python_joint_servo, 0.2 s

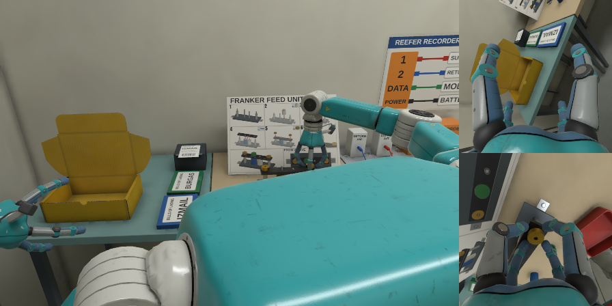R joints 79 51 -61 69 -94 96 67, 576 -299 79, 0 0 -100, -83 56 0, 34, tips 0 -24 123, 24 0 123, 0 24 123, -24 0 123. L joints 2 42 48 123 -82 88 -128, 373 426 182, 69 -62 -37, -71 -68 -19, 126, tips 0 73 123, 73 0 123, 0 -73 123, -73 0 123. Torso joints 397. Base. Camera -232 238 532, 88 -27 -40, -31 -95 -3
right.servo_j([1.375, 0.883, -1.067, 1.203, -1.640, 1.681, 1.175])
right.gripper.move(0.034)
right.move_thumb(0.000, -0.024, 0.123)
right.move_index(0.024, 0.000, 0.123)
right.move_middle(0.000, 0.024, 0.123)
right.move_ring(-0.024, 0.000, 0.123)
left.servo_j([0.032, 0.737, 0.834, 2.148, -1.425, 1.532, -2.240])
left.gripper.move(0.126)
left.move_thumb(0.000, 0.073, 0.123)
left.move_index(0.073, 0.000, 0.123)
left.move_middle(0.000, -0.073, 0.123)
left.move_ring(-0.073, 0.000, 0.123)
torso.move(0.397)
base.move(0.000, 0.000, 0.000)

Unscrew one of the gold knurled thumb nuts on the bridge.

right.servo_j([1.375, 0.878, -1.062, 1.202, -1.649, 1.688, 1.632])
